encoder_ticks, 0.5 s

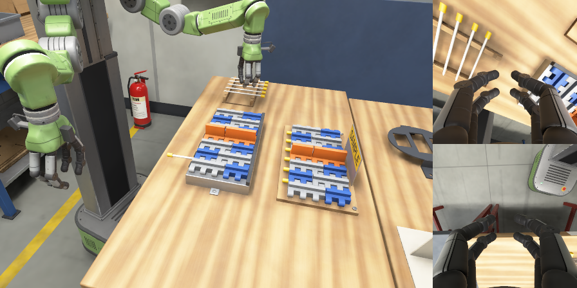R joints 46 -24 75 61 122 146 -29, 343 -474 972, 0 0 -100, -25 97 0, 31, tips 19 -24 147, 18 24 147, -18 23 147, -18 -24 146. L joints 5 -18 74 53 126 140 -107, 488 232 966, 0 0 -100, 67 -74 0, 20, tips 19 18 146, 18 -18 147, -18 -17 147, -18 18 147. Torso joints 790. Base. Camera 877 -775 1434, -37 73 -58, 88 47 3
2577,1769,2901,2746,3431,3706,1713,31,19,-24,147,18,24,147,-18,23,147,-18,-24,146,2106,1842,2895,2647,3487,3640,833,20,19,18,146,18,-18,147,-18,-17,147,-18,18,147,790,0,0,2048

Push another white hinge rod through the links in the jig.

2577,1770,2901,2746,3431,3706,1714,31,19,-24,147,18,23,146,-18,23,147,-18,-23,147,2221,1884,2853,2569,3578,3503,502,20,19,18,147,18,-19,147,-18,-18,146,-18,18,147,790,0,0,2048
